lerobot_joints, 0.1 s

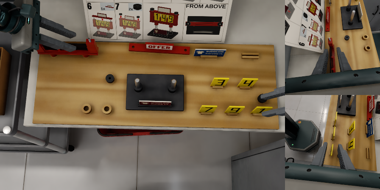R joints 76 69 -92 104 -66 61 -66, 525 -320 109, -4 56 -83, 100 0 -5, 36. L joints 61 43 -58 81 -83 77 -56, 688 216 129, 4 -58 -81, -100 -8 0, 29. Torso joints 839. Base. Camera 314 -18 1040, 24 3 -97, 3 -100 -3
{"right_j1.pos": 76.0, "right_j2.pos": 69.2, "right_j3.pos": -92.3, "right_j4.pos": 104.0, "right_j5.pos": -65.9, "right_j6.pos": 60.9, "right_j7.pos": -65.8, "right_grip.pos": 28, "left_j1.pos": 61.1, "left_j2.pos": 43.2, "left_j3.pos": -57.8, "left_j4.pos": 81.3, "left_j5.pos": -82.9, "left_j6.pos": 76.9, "left_j7.pos": -56.3, "left_grip.pos": 23, "t1.pos": 839.4, "forward.pos": 0.0, "left.pos": 0.0, "turn_left.pos": 0.0}

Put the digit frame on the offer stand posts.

{"right_j1.pos": 76.0, "right_j2.pos": 69.3, "right_j3.pos": -92.3, "right_j4.pos": 104.0, "right_j5.pos": -65.8, "right_j6.pos": 60.9, "right_j7.pos": -65.8, "right_grip.pos": 28, "left_j1.pos": 61.7, "left_j2.pos": 41.3, "left_j3.pos": -58.3, "left_j4.pos": 72.2, "left_j5.pos": -81.6, "left_j6.pos": 80.2, "left_j7.pos": -67.4, "left_grip.pos": 23, "t1.pos": 839.4, "forward.pos": -0.1, "left.pos": 0.0, "turn_left.pos": 0.0}
